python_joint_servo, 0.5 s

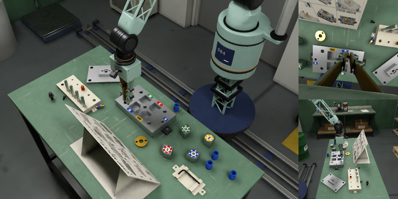R joints 4 43 101 -1 34 -3, 823 -52 122, 2 -1 -100, -1 -100 1, 12. Torso joints 167. Base. Camera 1390 741 1198, -44 -50 -75, -74 67 -1
arm.servo_j([0.062, 0.755, 1.769, -0.016, 0.595, -0.044])
arm.gripper.move(0.012)
torso.move(0.167)
base.move(0.000, 0.000, 0.000)

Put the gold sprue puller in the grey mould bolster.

arm.servo_j([0.003, 0.720, 1.910, -0.002, 0.511, 0.004])
arm.gripper.move(0.000)
